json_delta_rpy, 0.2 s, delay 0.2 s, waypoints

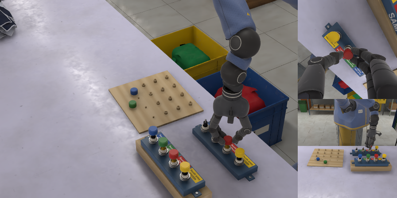R 656 -418 996, 0 1 -100, 18 -98 0, 18, tips 0 -22 176, 15 20 178, -15 18 178. Base. Camera 1848 -162 2124, -71 -32 -62, -38 92 -4

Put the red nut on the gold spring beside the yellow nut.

{"arm": {"position": {"x": 1.0, "y": 0.3, "z": -0.7}, "rotation": {"roll": 0.1, "pitch": 0.5, "yaw": -45.2}, "grip": 0.02, "thumb": {"thumb_x": 0.0, "thumb_y": 11.8, "thumb_z": -4.2}, "index": {"index_x": 0.0, "index_y": -8.6, "index_z": -2.7}, "middle": {"middle_x": 0.0, "middle_y": -7.7, "middle_z": -2.5}}}
